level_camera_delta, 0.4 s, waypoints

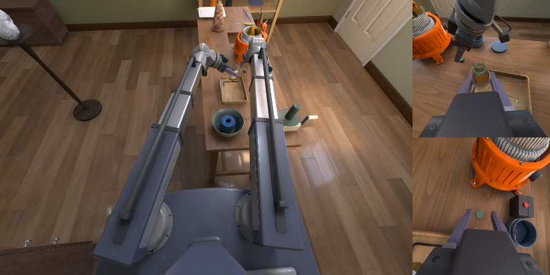R 241 644 860, 5 84 54, 99 -12 11, 46. L 150 597 741, 72 64 27, 35 0 -94, 38. Camera 1457, 0 87 49, 100 0 0

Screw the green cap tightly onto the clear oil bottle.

R500514502486500501500 L500500500500500500490
